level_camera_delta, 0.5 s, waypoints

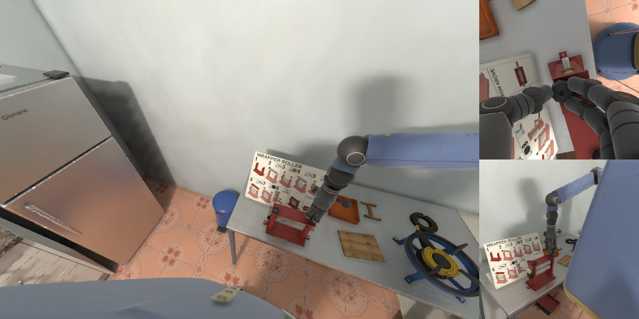R 329 668 344, -1 100 0, -63 -1 -78, 17, tips 0 -20 175, 15 20 177, -15 19 177. Camera 879, 0 70 71, 100 0 0

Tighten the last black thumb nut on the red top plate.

R504500496499611499486t500529485i500478491m500479491
